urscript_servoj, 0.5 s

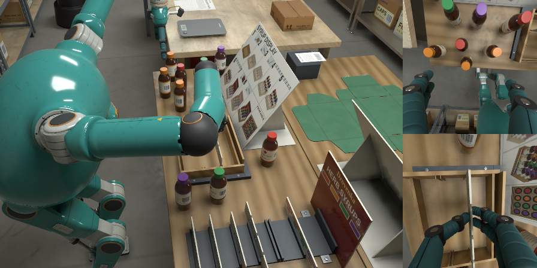R joints 126 55 -85 110 96 -76 83, 487 -45 82, 13 9 -99, 99 -1 13, 0, tips 0 -7 144, 12 8 147, -12 8 147. L joints 152 97 -89 127 -55 100 -27, 354 261 235, 0 0 -100, 0 -100 0, 126, tips 0 75 145, 12 -74 147, -12 -74 147. Torso joints 365. Base. Camera 291 -908 856, 13 73 -67, 99 -17 1
servoj([2.1999, 0.9684, -1.4870, 1.9262, 1.6707, -1.3198, 1.4411]) # right
rq_move(255) # right
set_thumb([0.000, -0.007, 0.144]) # right
set_index([0.012, 0.008, 0.147]) # right
set_middle([-0.012, 0.008, 0.147]) # right
servoj([2.6492, 1.7006, -1.5589, 2.2208, -0.9630, 1.7417, -0.4719]) # left
rq_move(0) # left
set_thumb([0.000, 0.075, 0.145]) # left
set_index([0.012, -0.074, 0.147]) # left
set_middle([-0.012, -0.074, 0.147]) # left
set_torso([0.365])
set_base([0.000, 0.000, 0.0000])

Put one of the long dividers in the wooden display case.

servoj([2.1610, 0.9366, -1.5190, 1.9272, 1.6076, -1.3059, 1.4659]) # right
set_thumb([0.000, 0.003, 0.140]) # right
set_index([0.012, -0.002, 0.142]) # right
set_middle([-0.012, -0.002, 0.142]) # right
set_base([0.000, 0.000, -0.0003])
